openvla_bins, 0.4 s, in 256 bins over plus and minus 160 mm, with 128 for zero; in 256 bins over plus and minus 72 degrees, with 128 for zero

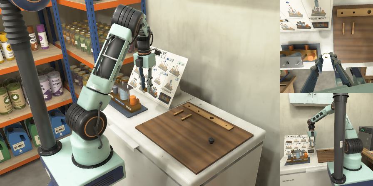R 33 -31 1365, 6 88 46, 75 26 -60, 28. Base. Camera 784, -7 -88 -46

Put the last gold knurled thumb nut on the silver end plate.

98 111 142 126 102 114 1 128 128 128
